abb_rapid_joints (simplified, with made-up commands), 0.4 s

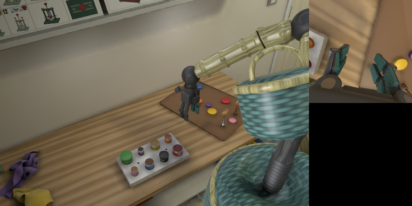R joints 134 25 41 112 -56 -55 38, 676 -83 96, 0 1 -100, 35 -94 -1, 67. Torso joints 518. Camera -194 346 949, 75 -21 -63, -32 -94 -7
MoveAbsJ [134.1,24.6,40.6,111.5,-56.0,-55.2,37.7], v10, fine, tool0;
g_MoveTo 66.6;
Set_torso [518.0];

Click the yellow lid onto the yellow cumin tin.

MoveAbsJ [133.5,31.8,35.7,109.7,-59.9,-56.3,30.4], v300, fine, tool0;
